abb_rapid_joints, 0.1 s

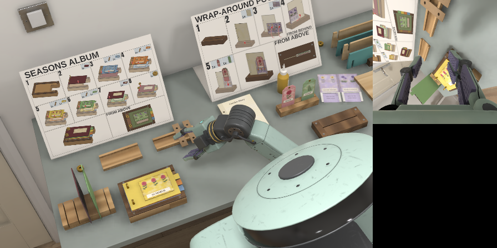R joints 70 61 -61 131 -103 85 113, 699 16 126, 52 47 -71, -70 -24 -68, 55. Torso joints 618. Base. Camera -224 288 1337, 62 -19 -76, -39 -92 -9
MoveAbsJ [70.3,60.7,-61.3,130.7,-103.0,85.0,112.8], vmax, fine, tool0;
g_MoveTo 54.7;
Set_torso [618.0];
Set_base [0.0,0.0,0.0];

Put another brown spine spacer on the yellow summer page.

MoveAbsJ [64.3,67.7,-61.2,124.0,-102.8,89.5,119.8], vmax, fine, tool0;
g_MoveTo 90.2;
